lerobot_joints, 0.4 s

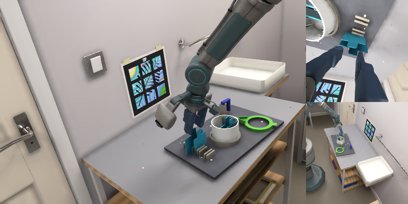R joints 3 28 111 -13 24 29, 606 -54 113, 30 -11 -95, 35 94 0, 38. Torso joints 138. Camera 242 640 619, 52 -73 -44, -85 -51 -17
{"j1.pos": 3.1, "j2.pos": 27.5, "j3.pos": 111.1, "j4.pos": -13.2, "j5.pos": 24.1, "j6.pos": 28.9, "grip.pos": 42, "t1.pos": 137.6}

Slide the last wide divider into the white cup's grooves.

{"j1.pos": 3.2, "j2.pos": 28.4, "j3.pos": 111.6, "j4.pos": -13.9, "j5.pos": 22.6, "j6.pos": 29.6, "grip.pos": 42, "t1.pos": 137.7}
